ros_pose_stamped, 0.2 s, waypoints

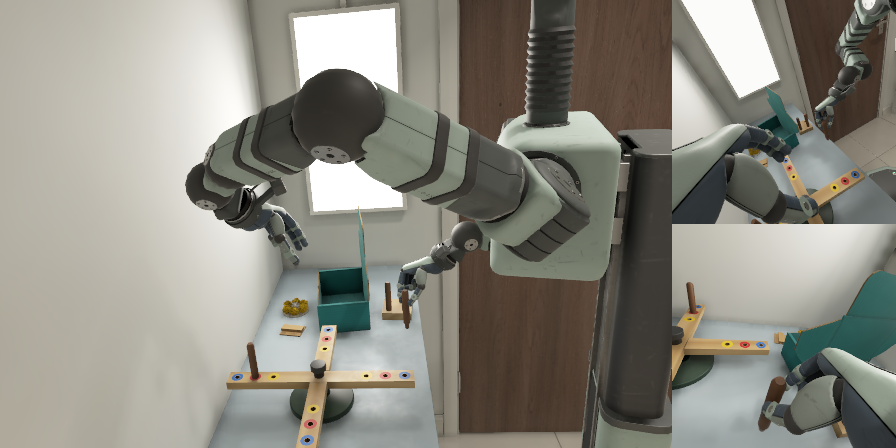R 321 -151 153, 22 49 -84, 91 -41 0, 4, tips 13 27 104, 13 50 105, 6 38 53, -8 35 47. L 443 142 398, -47 -12 -88, -25 97 0, 53, tips 12 -7 105, 20 -72 106, 6 -72 105, -9 -34 55. Base. Camera 102 844 720, 33 -88 -34, -94 -32 -8
right_pose: {position: {x: 0.3213, y: -0.1512, z: 0.1533}, orientation: {x: -0.805, y: -0.522, z: -0.235, w: 0.152}}
right_gripper: {position: 0.0041}
right_thumb: {thumb_x: 0.0130, thumb_y: 0.0274, thumb_z: 0.1042}
right_index: {index_x: 0.0130, index_y: 0.0503, index_z: 0.1055}
right_middle: {middle_x: 0.0058, middle_y: 0.0377, middle_z: 0.0530}
right_ring: {ring_x: -0.0082, ring_y: 0.0354, ring_z: 0.0471}
left_pose: {position: {x: 0.4426, y: 0.1421, z: 0.3978}, orientation: {x: 0.124, y: -0.961, z: 0.031, w: 0.246}}
left_gripper: {position: 0.0526}
left_thumb: {thumb_x: 0.0123, thumb_y: -0.0065, thumb_z: 0.1046}
left_index: {index_x: 0.0195, index_y: -0.0717, index_z: 0.1058}
left_middle: {middle_x: 0.0057, middle_y: -0.0719, middle_z: 0.1055}
left_ring: {ring_x: -0.0087, ring_y: -0.0336, ring_z: 0.0550}
base: {forward: 0.0000, left: 0.0000, turn_left: 0.000}

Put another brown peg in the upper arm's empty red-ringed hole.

right_pose: {position: {x: 0.3315, y: -0.0494, z: 0.1690}, orientation: {x: -0.725, y: -0.628, z: -0.213, w: 0.185}}
right_gripper: {position: 0.0000}
right_thumb: {thumb_x: 0.0136, thumb_y: 0.0398, thumb_z: 0.1000}
right_index: {index_x: 0.0152, index_y: 0.0374, index_z: 0.1008}
right_middle: {middle_x: 0.0058, middle_y: 0.0372, middle_z: 0.0536}
right_ring: {ring_x: -0.0081, ring_y: 0.0350, ring_z: 0.0474}
left_pose: {position: {x: 0.4421, y: 0.1420, z: 0.3982}, orientation: {x: 0.125, y: -0.961, z: 0.029, w: 0.245}}
left_gripper: {position: 0.0533}
left_thumb: {thumb_x: 0.0126, thumb_y: -0.0060, thumb_z: 0.1045}
left_index: {index_x: 0.0193, index_y: -0.0711, index_z: 0.1057}
left_middle: {middle_x: 0.0057, middle_y: -0.0716, middle_z: 0.1054}
left_ring: {ring_x: -0.0087, ring_y: -0.0337, ring_z: 0.0546}
base: {forward: 0.0000, left: 0.0002, turn_left: 0.000}
